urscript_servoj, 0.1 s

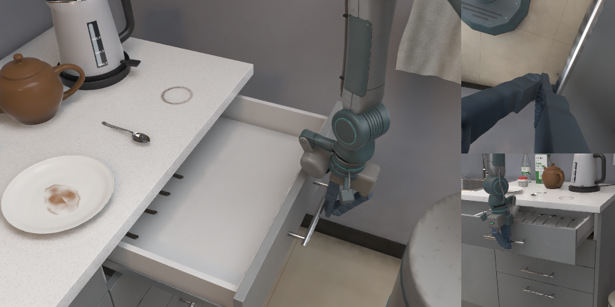R joints -62 49 136 1 -12 61, 206 321 790, 6 10 -99, 1 100 10, 0. Torso joints 252. Camera -526 200 1573, 68 33 -66, 42 -91 -2
servoj([-1.0743, 0.8564, 2.3800, 0.0124, -0.2094, 1.0723])
rq_move(255)
set_torso([0.252])

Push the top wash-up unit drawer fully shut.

servoj([-1.1064, 0.8651, 2.3414, -0.0293, -0.2475, 1.1466])
